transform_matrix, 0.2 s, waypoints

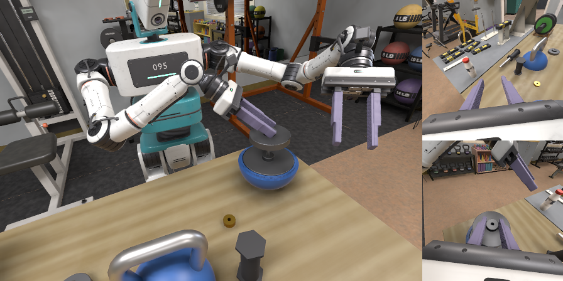R 471 252 186, 37 69 -62, 88 -47 0, 35. L 656 336 237, 67 -47 -57, -57 -82 0, 51. Base. Camera 934 -21 506, -81 18 -55, 27 96 -9
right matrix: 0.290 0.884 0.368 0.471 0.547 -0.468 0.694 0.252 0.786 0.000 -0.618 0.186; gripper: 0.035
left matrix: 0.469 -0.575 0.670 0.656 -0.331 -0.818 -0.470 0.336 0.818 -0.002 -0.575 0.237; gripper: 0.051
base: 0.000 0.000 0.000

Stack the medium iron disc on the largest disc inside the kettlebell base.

right matrix: 0.288 0.884 0.369 0.470 0.544 -0.468 0.697 0.251 0.788 0.000 -0.615 0.178; gripper: 0.025
left matrix: 0.469 -0.575 0.671 0.655 -0.332 -0.818 -0.469 0.336 0.819 -0.002 -0.574 0.237
